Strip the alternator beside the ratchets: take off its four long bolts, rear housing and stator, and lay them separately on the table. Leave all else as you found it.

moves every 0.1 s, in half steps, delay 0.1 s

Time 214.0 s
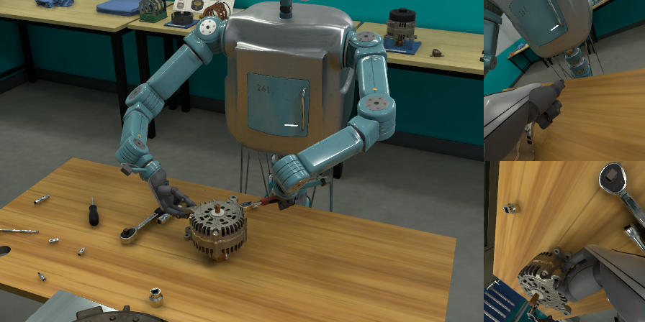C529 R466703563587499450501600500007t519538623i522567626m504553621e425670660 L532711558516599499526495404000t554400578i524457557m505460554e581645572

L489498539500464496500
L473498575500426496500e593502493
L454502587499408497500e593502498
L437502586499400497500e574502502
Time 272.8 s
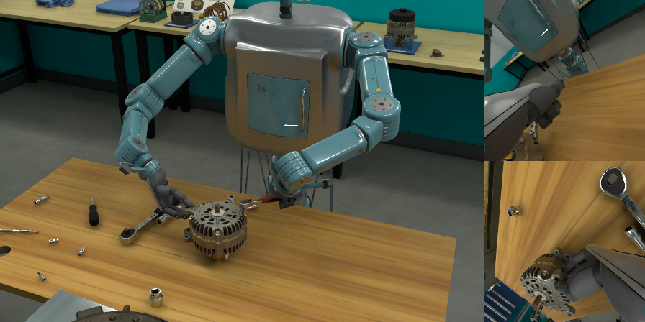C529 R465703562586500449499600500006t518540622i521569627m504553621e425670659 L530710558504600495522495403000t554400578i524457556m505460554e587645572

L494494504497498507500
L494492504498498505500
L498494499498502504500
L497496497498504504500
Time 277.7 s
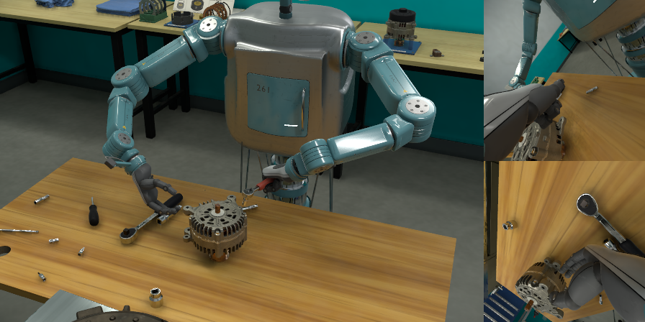C529 R454703569584500446500600500040t516520624i521574625m504575625e414658666 L519704571481598501574515434000t554400578i523457556m505460554e609648576

Re489462486
Re491462485
Re494462484
Re497462481
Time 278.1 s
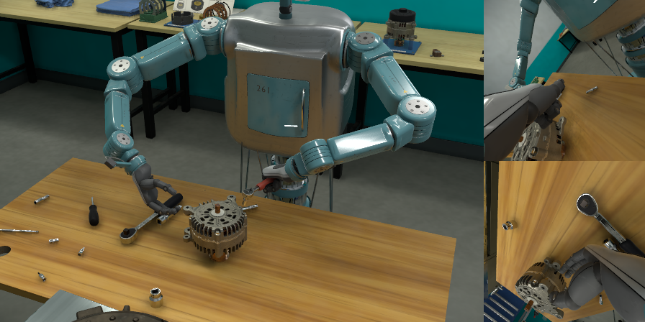C529 R454703569584500446500600500040t516520624i521574625m504575625e412649663 L519704571481598501574515434000t554400578i523457556m505460554e610648576

Re499464482
Re500466480
Re503466479
Re504466482
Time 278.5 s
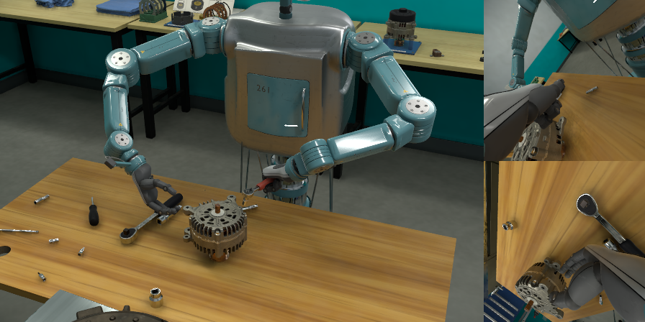C529 R454703569584500446500600500040t516520624i521574625m504575625e411642659 L519705571481598501574515434000t554400578i523457556m505460554e609648576

Re505468478
Re506470476
Rt499501500i500499500m500498500e507470479
R504500506500504500500t500505500i500497500 L498500504499496502500
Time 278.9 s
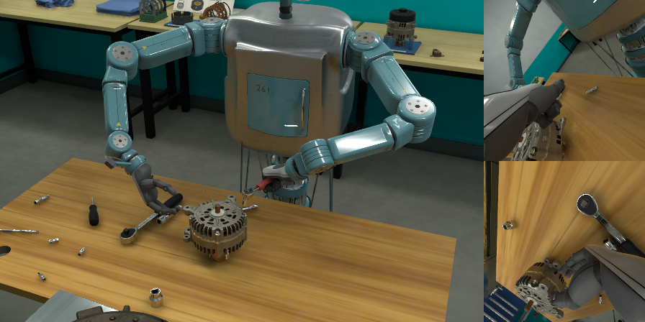C529 R454703569584500446500600500040t516520624i521574625m504575625e412635655 L519705571481598501574515434000t554400578i523457556m505460554e609648576

R509500513500510500500t500501500i500499500m500499500 L495502506500492504500
R516502523501516498500t500507499i500496499m500498499 L498502505
R524500529501524498500t500499500i501500500m500499500
R532500536500530500500 L500498500500498500500
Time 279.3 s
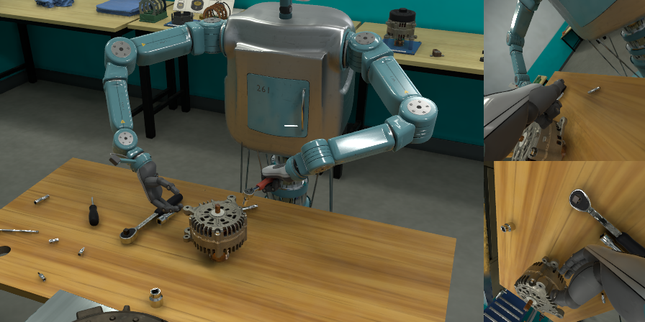C529 R456703572579500439500600500032t515524624i521571625m504572624e411632657 L519705571480598501576516437000t554400578i523457556m505460554e611649576

R539500540500536500500i500501501
R542502539500538500500
R542502534500538500500
R542502528500538500500 L500500500
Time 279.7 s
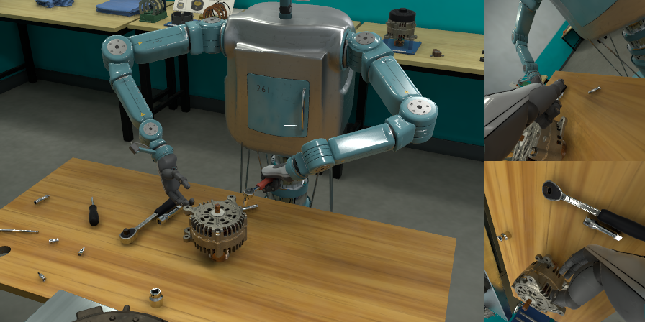C529 R463703579561500420500600500035t515522624i521572626m504572625e407634666 L519705571480598501577516438000t554400578i523457556m505460554e611649576

R543502526500538500500
R547502523500538500500
R548500520500538500500
R548500515500538500500
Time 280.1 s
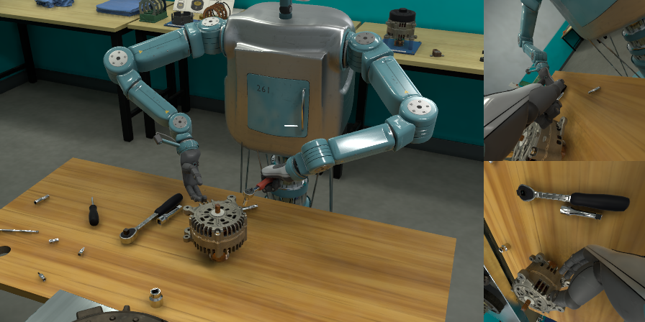C529 R472704584537500407500600500035t515522624i521572626m504572625e408643668 L519705572480598501577516438000t554400578i523457556m505460554e611649576

R550502511498540499500e539566458
R550502507498540499500e552570449
R550500505500540500500
R550500501500538500500
